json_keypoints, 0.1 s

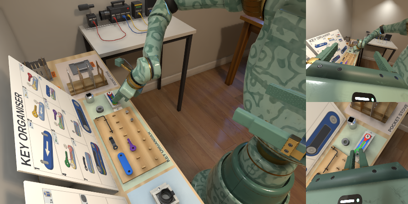R 444 -436 51, 44 -45 -78, -71 -70 1, 13. L 341 17 354, 21 -97 -7, -97 -21 -12, 110. Base. Camera 613 134 577, -37 -63 -69, -87 50 1
{"right": {"points": [391.3, -382.2, 144.6, 455.7, -424.4, 51.1, 431.9, -447.9, 51.3]}, "left": {"points": [315.4, 134.4, 362.7, 278.0, 4.1, 346.3, 404.2, 30.8, 362.5]}, "base": [0.0, 0.0, 0.000]}

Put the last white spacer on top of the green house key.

{"right": {"points": [395.1, -386.0, 144.2, 458.6, -429.2, 50.7, 436.8, -450.7, 50.8]}}
